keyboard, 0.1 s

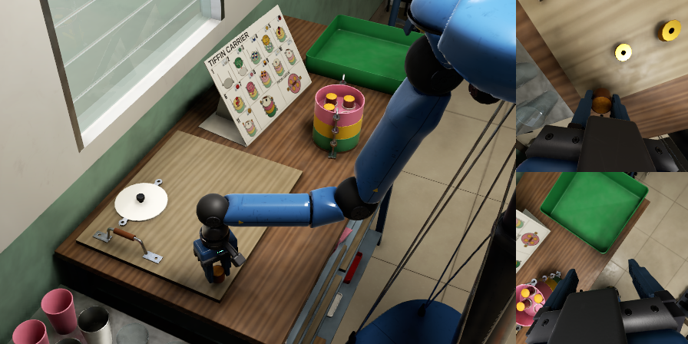R 512 974 1710, -13 91 40, 95 0 31, 94. L -97 1221 949, 0 100 0, 87 0 49, 35. Base. Camera 2122, 0 68 73, 100 0 0

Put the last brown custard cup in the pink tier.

L> d9 r12 w18 x3
